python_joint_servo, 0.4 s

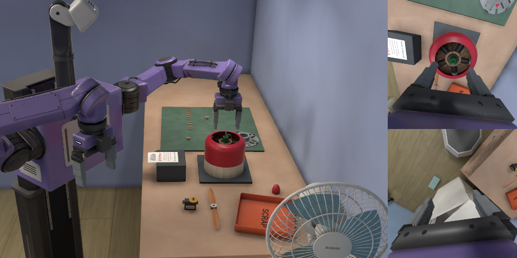R joints 152 53 62 116 -7 -121 98, 374 -199 1138, 0 0 -100, 0 100 0, 94. L joints 83 103 112 116 -35 -129 11, 357 479 1002, 0 -1 -100, 77 63 0, 72. Torso joints 701. Base. Camera 1163 -920 1803, -50 74 -45, 82 58 3
right.servo_j([2.651, 0.925, 1.087, 2.019, -0.130, -2.106, 1.705])
right.gripper.move(0.094)
left.servo_j([1.450, 1.791, 1.955, 2.028, -0.611, -2.251, 0.184])
left.gripper.move(0.072)
torso.move(0.701)
base.move(0.000, 0.000, 0.000)

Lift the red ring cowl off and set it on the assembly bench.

left.servo_j([1.452, 1.803, 1.925, 2.031, -0.648, -2.214, 0.148])
